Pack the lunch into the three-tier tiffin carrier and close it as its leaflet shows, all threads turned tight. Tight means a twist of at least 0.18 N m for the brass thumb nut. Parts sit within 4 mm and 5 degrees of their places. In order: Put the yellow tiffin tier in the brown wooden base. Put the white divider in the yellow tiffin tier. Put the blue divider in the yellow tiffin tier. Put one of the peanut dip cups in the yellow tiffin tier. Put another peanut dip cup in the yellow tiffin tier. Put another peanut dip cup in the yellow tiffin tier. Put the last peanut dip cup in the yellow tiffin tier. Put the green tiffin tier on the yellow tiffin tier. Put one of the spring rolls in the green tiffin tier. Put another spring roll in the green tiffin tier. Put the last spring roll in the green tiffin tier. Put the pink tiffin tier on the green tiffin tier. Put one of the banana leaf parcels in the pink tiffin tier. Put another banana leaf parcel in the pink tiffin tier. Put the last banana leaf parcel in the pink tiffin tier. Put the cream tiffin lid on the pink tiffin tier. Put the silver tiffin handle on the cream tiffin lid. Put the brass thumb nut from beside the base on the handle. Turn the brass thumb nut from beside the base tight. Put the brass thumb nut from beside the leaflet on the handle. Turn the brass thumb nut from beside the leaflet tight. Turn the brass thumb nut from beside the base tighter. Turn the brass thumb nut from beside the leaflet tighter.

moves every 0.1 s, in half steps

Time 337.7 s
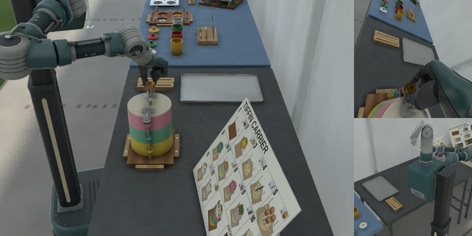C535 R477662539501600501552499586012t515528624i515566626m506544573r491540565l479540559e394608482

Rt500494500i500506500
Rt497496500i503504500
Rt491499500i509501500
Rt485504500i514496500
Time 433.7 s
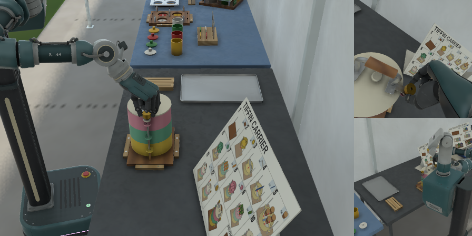C535 R477662497501600502598499482012t514527625i516563626m506545569r490542561l479541556e372604482

Rt500496499i499505499
Rt499496500i501505500
Rt494498500i506502500
Rt488503500i512498500
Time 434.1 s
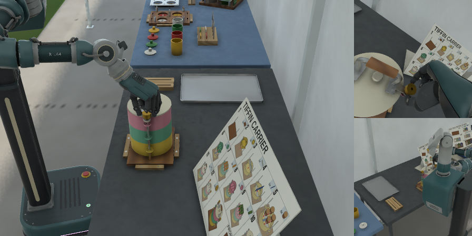C535 R477662498501600502598499482018t513523625i517568625m506545569r490542561l479541556e372604482

Rt485507500i514493500
Rt488509500i510492500
Rt497509500i503491499
Rt506512499i496489498
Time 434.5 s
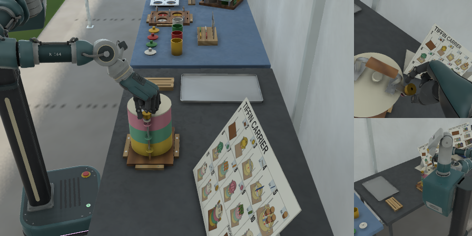C535 R477662498501600502598499482006t498531625i531560625m506545569r490542561l479541556e372604482

Rt511513498i493487496
Rt511508499i494491497
Rt511507499
Rt511507499i494492497
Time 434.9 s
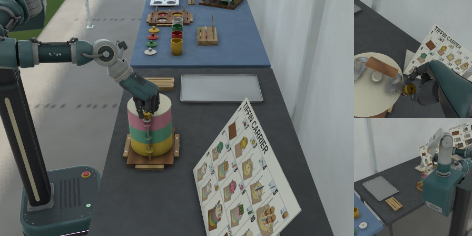C535 R477662498501600502598499482003t502533624i528558625m506545569r490542561l479541556e372604482

Rt512508498i494492496
Rt512509498i493492496
Rt513510497i494491496
Ri494491496
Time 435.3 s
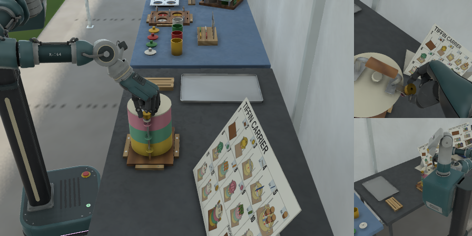C535 R477662498501600502598499482009t507529625i522561625m506545569r490542561l479541556e372604482

Rt511512496i495489496
Rt510513496
Rt504500499i498501500
Rt501497500i499504500
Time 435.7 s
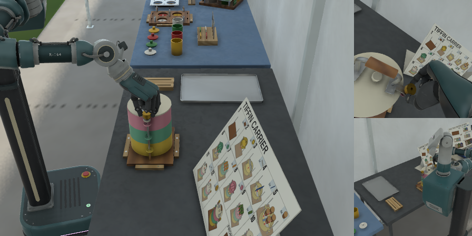C535 R477662498501600502598499482012t514527625i515563625m506545569r490542561l479541556e372604482

Rt500496500i500505500
Rt497497500i504503500
Rt490501500i509500500
Rt486505500i514495500
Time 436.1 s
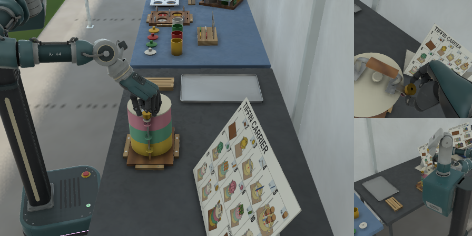C535 R477662498501600502598499482018t511524625i519568625m506545569r490542561l479541556e372604482

Rt486508500i513493500
Rt494509500i507492500
Rt502511499i498490498
Rt509513499i493487497
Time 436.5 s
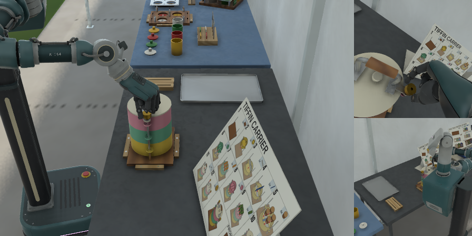C535 R477662498501600502598499482004t499533625i531559625m506545569r490542561l479541556e372604482

Rt512508499i493490497
hold
Rt511507499i495492497
Rt511508498i494492496
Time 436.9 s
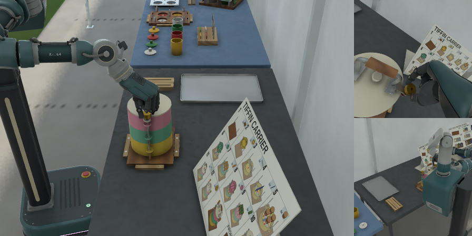C535 R477662498501600502598499482004t502532625i527558626m506545569r490542561l479541556e372604482

Rt512509498i494492496
Rt513510497i494492496
Rt513511497i495491496
Ri495490496
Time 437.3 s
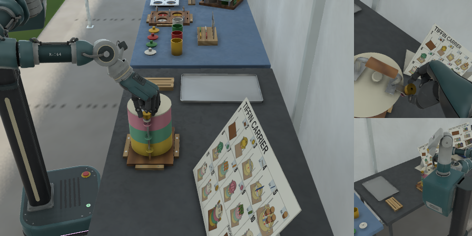C535 R477662498501600502598499482010t508529625i521562626m506545569r490542561l479541556e372604482

Rt511513496i496489496
Rt505500500i495501500
Rt504498500i498503500
Rt502496500i499505500
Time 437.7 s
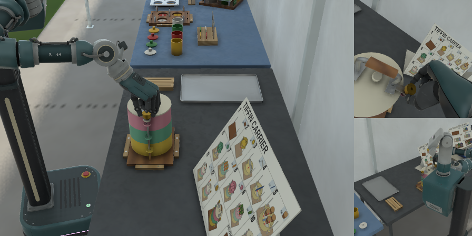C535 R477662498501600502598499482014t513526625i515565626m506545569r490542561l479541556e372604482

Rt499497500i502503500
Rt492499500i507501500
Rt487504500i513496500
Rt485507500i514493500
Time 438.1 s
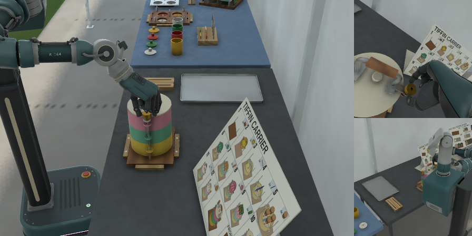C535 R477662498501600502598499482017t507524625i522567626m506545569r490542561l479541556e372604482

Rt491509499i509492499
Rt499510499i501491499
Rt508512499i495488498
Rt510512499i492487497
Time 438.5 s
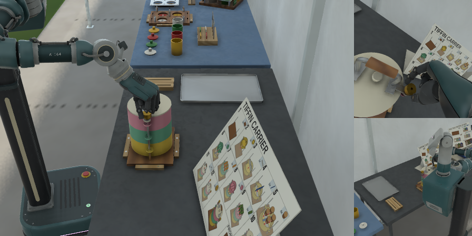C535 R477662498501600502598499482003t500533625i530558625m506545569r490542561l479541556e372604482

Rt511508500i494491497
Rt511508499
Rt512508498i495492496
Rt513508498i494492496
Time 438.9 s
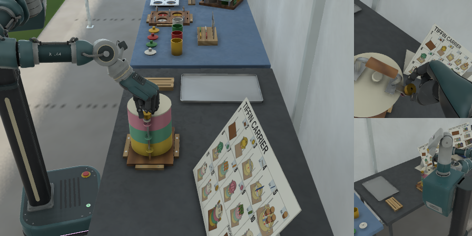C535 R477662498501600502598499482004t502532625i527558626m506545569r490542561l479541556e372604482

Ri493492496
Rt513510497i493491496
Rt513511497i494490496
Rt512513496i495489496
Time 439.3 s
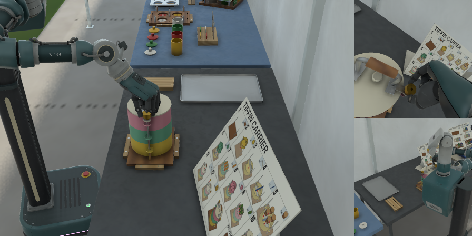C535 R477662498501600502598499482011t509528625i519563626m506545569r490542561l479541556e372604482

Rt510514496
Rt504500500i498501500
Rt502497500i500504500
Rt501497500i501504500
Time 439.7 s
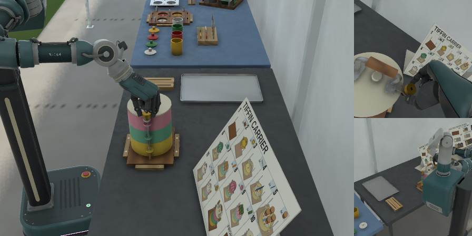C535 R477662498501600502598499482015t514525625i515566626m506545569r490542561l479541556e372604482

Rt496498499i505502499
Rt489502500i510499500
Rt485506500i514495500
Rt487508500i512493500
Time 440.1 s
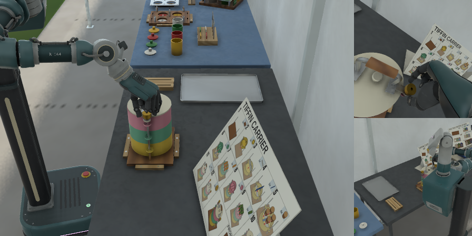C535 R477662498501600502598499482015t505525625i525566626m506545569r490542561l479541556e372604482

Rt495509499i505491499
Rt504511499i497489498
Rt510513499i493487497
Rt512509500
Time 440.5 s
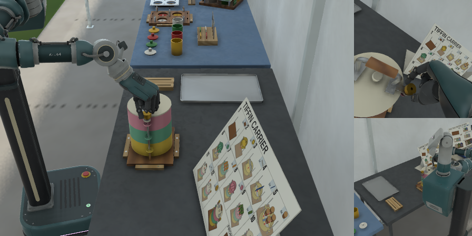C535 R477662498501600502598499482003t500533625i529558625m506545569r490542561l479541556e372604482

Ri494491497
Rt512508499
Rt512508498i493492496
Rt513509497i493491496
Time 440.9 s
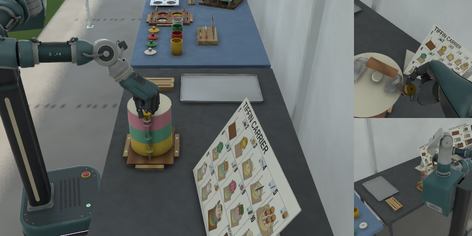C535 R477662498501600502598499482006t503531625i527559626m506545569r490542561l479541556e372604482

Rt513510497i493491496
Rt513512497i494490496
Rt512513496i495489496
hold
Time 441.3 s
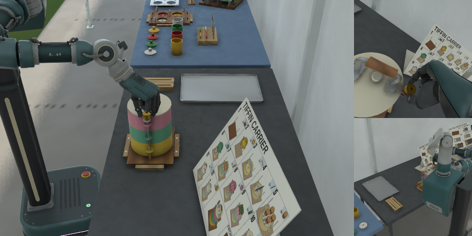C535 R477662498501600502598499482012t512528625i518563626m506545569r490542561l479541556e372604482

Rt503500499i496501499
Rt501498500i498503500
Rt500496500i499505500
Rt498497500i503503500
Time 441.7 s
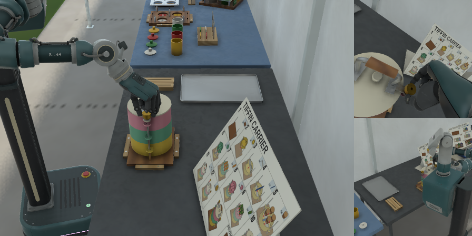C535 R477662498501600502598499482016t514525625i515567626m506545569r490542561l479541556e372604482

Rt492500500i509500500
R498500501t486504500i513496500
Rt485508500i513493500
Rt492509500i508492500
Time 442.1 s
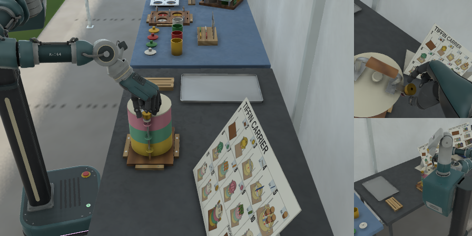C535 R477662498501600502598499482013t501527625i528565626m506545569r490542561l479541556e372604482

Rt501511499i500490498
Rt509513499i494488497
Rt511512498i493488496
Rt511507499i494492497
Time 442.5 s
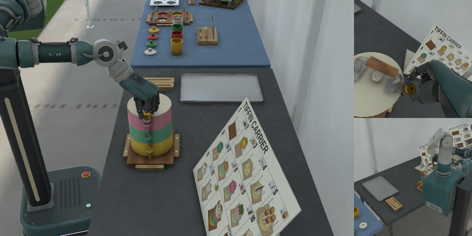C535 R477663498501600502598499482002t500534625i528558625m506545569r490542561l479541556e372604482

Rt512507499
Ri494492497
Rt511509498i494492496
Rt512510497i494491496
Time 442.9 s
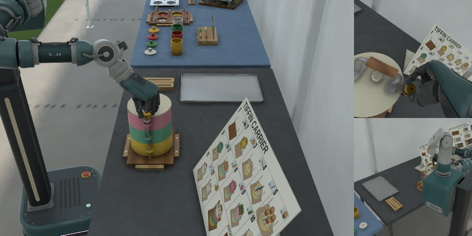C535 R477662498501600502598499482007t504531625i525560626m506545569r490542561l479541556e372604482

Rt512511497i494490496
Rt512512496i495490496
Ri496489496
Rt509514496
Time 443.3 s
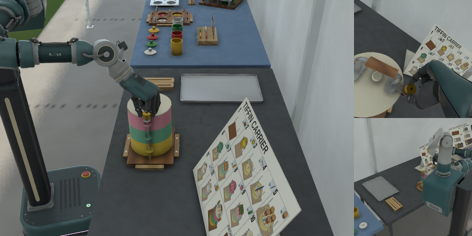C535 R477663498501600502598499482011t512528625i517563625m506545569r490542561l479541556e372604482

Rt503498500i498502500
Rt501496499i499505500
Rt499496499i501505500
Rt494498500i506502500
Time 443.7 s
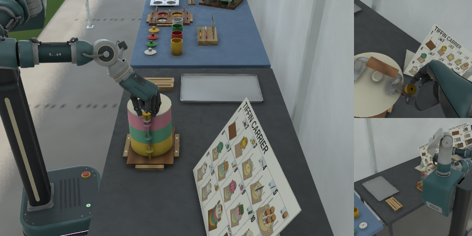C535 R477662498501600502598499482016t514525624i516567625m506545569r490542561l479541556e372604482

Rt488502500i512498500
Rt485507500i514494500
Rt489509500i510492500
Rt497509500i503491499
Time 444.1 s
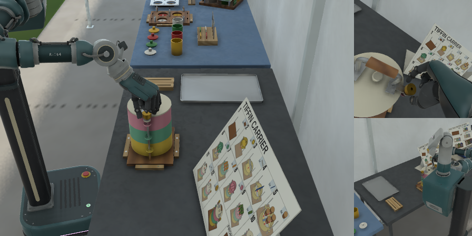C535 R477662498501600502598499482010t499529624i530563626m506545569r490542561l479541556e372604482

Rt506511500i496489498
Rt510513499i493487497
Rt511508500i494491498
Rt511507499i495492497
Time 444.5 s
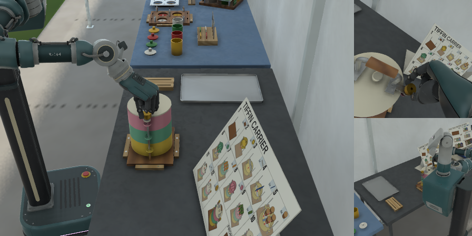C535 R477662498501600502598499482002t501534625i528557626m506545569r490542561l479541556e372604482

Ri494492496
Rt512508498i494492496
Rt512509497i493492496
Rt513510497i494491496
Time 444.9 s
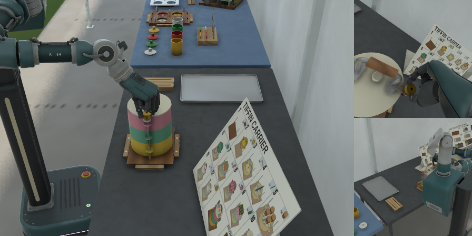C535 R477662498501600502598499482007t505530625i524561626m506545569r490542561l479541556e372604482

Rt512511497i494490496
Rt512512496
Ri497489496
Rt504500500i497501500
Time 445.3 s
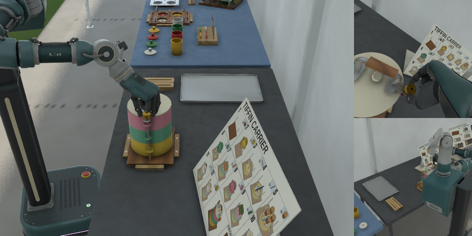C535 R477663498501600502598499482012t513527625i517563626m506545569r490542561l479541556e372604482

Rt502497500i498504500
Rt501496500i500505500
Rt497498500i504503500
Rt490501500i510500500
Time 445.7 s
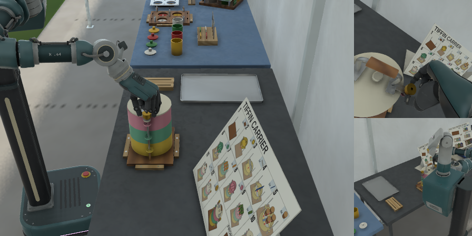C535 R477662498501600502598499482018t514524625i516568626m506545569r490542561l479541556e372604482

Rt485505500i513495500
Rt486508500i513492500
Rt494509499i506492499
Rt503511499i498490498
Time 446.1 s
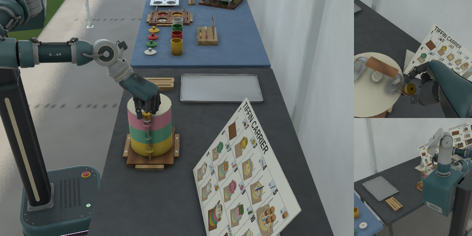C535 R477662498501600502598499482008t498530625i531561626m506545569r490542561l479541556e372604482

Rt509513499i493488497
Rt512508500
Ri495491497
Rt511507499i495491497
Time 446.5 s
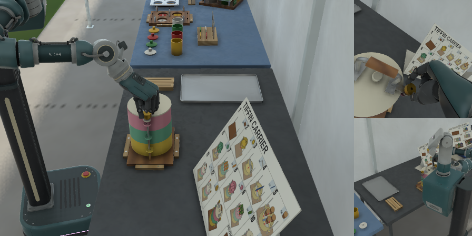C535 R477662498501600502598499482003t501533625i528558626m506545569r490542561l479541556e372604482

Rt511508498i494492496
Rt512508498i493492496
Rt513509497i493491496
Rt513511497i494490496
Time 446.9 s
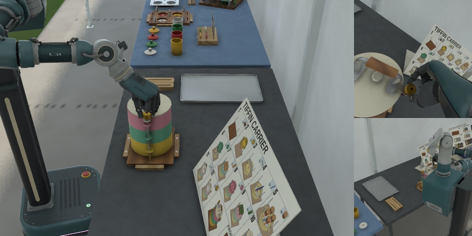C535 R477662498501600502598499482009t505530625i522562626m506545569r490542561l479541556e372604482

Rt512512496i495489496
Rt511513496
Rt506501500i497501500
Rt504499500i499503500
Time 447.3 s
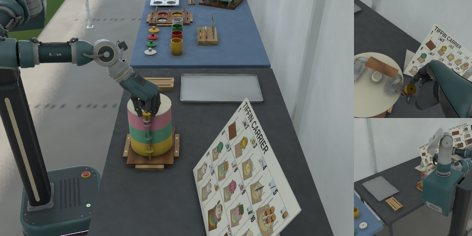C535 R477663498501600502598499482013t512526625i516564626m506545569r490542561l479541556e372604482

Rt502497500i499505500
Rt499497499i501503499
Rt493499500i507501500
Rt487503500i512496500
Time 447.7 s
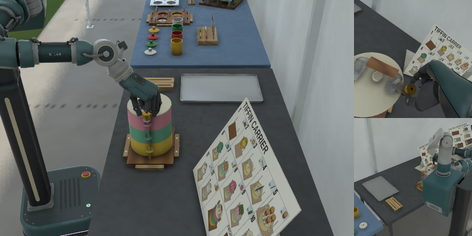C535 R477662498501600502598499482018t512524624i517568625m506545569r490542561l479541556e372604482

Rt485507500i514493500
Rt490509500i509492500
Rt499510500i502491499
Rt507512499i495488497
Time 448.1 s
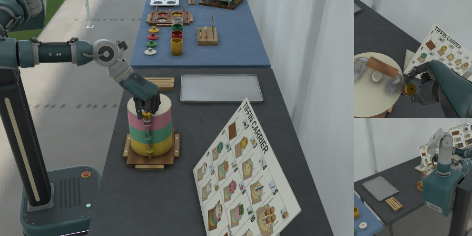C535 R477662498501600502598499482006t498532625i531560625m506545569r490542561l479541556e372604482

Rt511513498i493487496
Rt512508499i494491497
Ri494491497
Rt512508499i494491497
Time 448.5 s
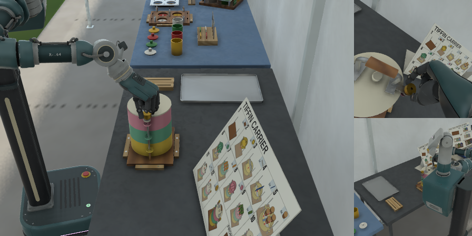C535 R477663498501600502598499482004t502533625i528559625m506545569r490542561l479541556e372604482

Rt512509498i494491496
Rt513509497i494491496
Rt513510497i493491496
Rt513512497
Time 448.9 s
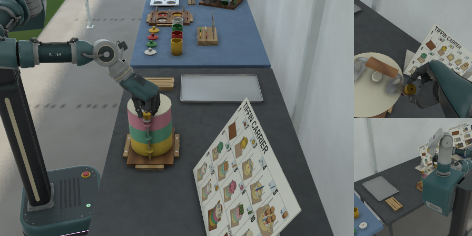C535 R477663498501600502598499482010t506529625i522562626m506545569r490542561l479541556e372604482

Rt512513497i495489496
Rt510514496i497488496
Rt505500499i497501499
Rt503497499i499504499
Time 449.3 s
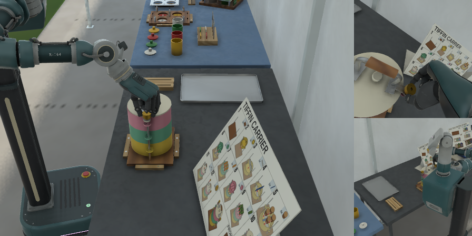C535 R477663498501600502598499482013t514526625i515565626m506545569r490542561l479541556e372604482

Rt500497500i500504500
Rt495499500i505502500
Rt489502500i511498500
Rt485506500i514494500
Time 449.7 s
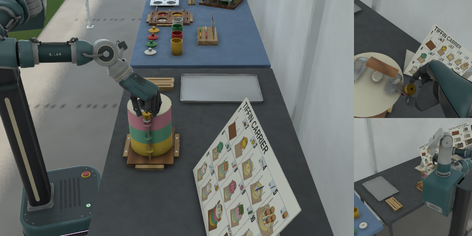C535 R477662498501600502598499482017t510524625i520568625m506545569r490542561l479541556e372604482

Rt487508500i512493500
Rt495509500i504492500
Rt505511499i497489498
Rt511513498i493487496
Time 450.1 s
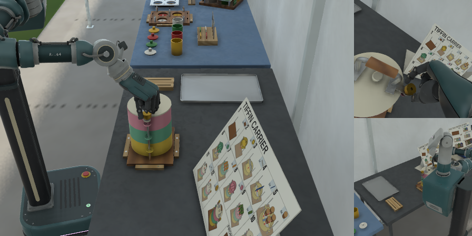C535 R477662498501600502598499482004t499533625i530558625m506545569r490542561l479541556e372604482

Rt512508499i494490497
Ri494491497
Rt512507499
Rt512508498i494491496
